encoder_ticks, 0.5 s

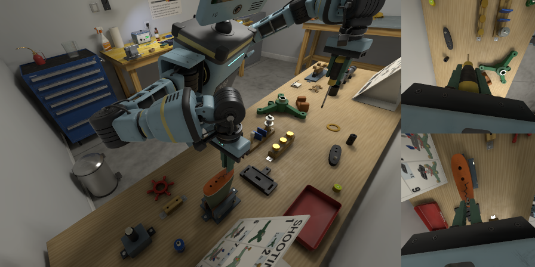R joints 102 94 -68 125 98 -99 138, 328 -452 184, 0 0 -100, -96 28 0, 10. L joints 140 5 -103 64 -60 94 122, 529 4 313, 0 -1 -100, -90 44 0, 29. Torso joints 451. Base. Camera 483 -773 619, -46 61 -65, 84 53 -9
3204,3116,1269,3469,3159,917,3619,10,3643,2101,881,2782,1370,3115,3434,29,451,0,0,2048

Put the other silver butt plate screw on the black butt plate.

3267,2952,1227,3443,3153,888,3702,7,3645,2102,882,2782,1370,3116,3434,0,450,0,0,2048
